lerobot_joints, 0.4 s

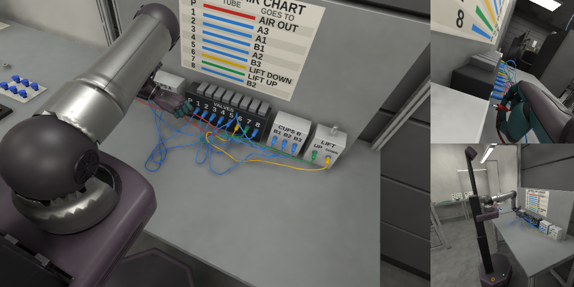R joints -9 85 35 71 90 -97 -3, 569 80 931, 27 -39 -88, -13 -92 37, 1, tips 15 35 106, 18 56 109, 6 45 62, -11 43 55, -22 42 50. Torso joints 882. Base. Camera -39 -272 1584, 61 23 -76, 42 -90 7
{"j1.pos": -9.2, "j2.pos": 85.2, "j3.pos": 35.0, "j4.pos": 70.6, "j5.pos": 90.0, "j6.pos": -97.0, "j7.pos": -3.1, "grip.pos": 1, "thumb_x.pos": 15.5, "thumb_y.pos": 35.0, "thumb_z.pos": 106.2, "index_x.pos": 18.4, "index_y.pos": 56.1, "index_z.pos": 108.8, "middle_x.pos": 6.3, "middle_y.pos": 45.2, "middle_z.pos": 62.2, "ring_x.pos": -10.6, "ring_y.pos": 42.8, "ring_z.pos": 55.5, "little_x.pos": -21.9, "little_y.pos": 41.8, "little_z.pos": 50.3, "t1.pos": 882.3, "forward.pos": 0.0, "left.pos": 0.0, "turn_left.pos": 0.0}

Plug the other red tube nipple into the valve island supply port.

{"j1.pos": -9.9, "j2.pos": 86.2, "j3.pos": 34.8, "j4.pos": 66.6, "j5.pos": 89.8, "j6.pos": -96.8, "j7.pos": -5.9, "grip.pos": 0, "thumb_x.pos": 18.3, "thumb_y.pos": 45.2, "thumb_z.pos": 101.2, "index_x.pos": 20.4, "index_y.pos": 45.2, "index_z.pos": 101.8, "middle_x.pos": 6.3, "middle_y.pos": 45.2, "middle_z.pos": 62.1, "ring_x.pos": -10.1, "ring_y.pos": 42.4, "ring_z.pos": 55.9, "little_x.pos": -21.3, "little_y.pos": 41.4, "little_z.pos": 50.8, "t1.pos": 882.3, "forward.pos": 0.0, "left.pos": 0.0, "turn_left.pos": 0.0}
